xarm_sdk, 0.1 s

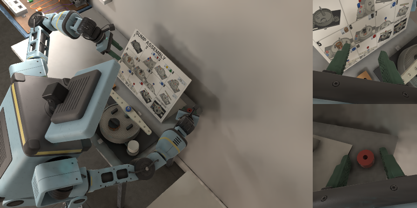R 780 -5 858, 53 62 -58, 76 -65 -1, 54. L 478 300 1089, 64 -31 -70, -44 -90 -1, 53. Base. Camera 143 -669 2271, 29 45 -84, 92 -37 12
right.set_servo_cartesian([779.7, -4.9, 858.0, -179.4, -54.3, 48.8])
right.set_gripper_position(415)
left.set_servo_cartesian([477.7, 300.5, 1088.7, -179.3, -45.3, -26.5])
left.set_gripper_position(410)
base.move(0.0, 0.0, 0.0)

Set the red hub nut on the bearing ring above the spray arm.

right.set_servo_cartesian([780.5, -5.0, 858.2, -179.4, -54.3, 48.8])
right.set_gripper_position(196)
left.set_servo_cartesian([477.6, 300.8, 1088.7, -179.3, -45.3, -26.4])
base.move(-0.1, -0.1, 0.0)
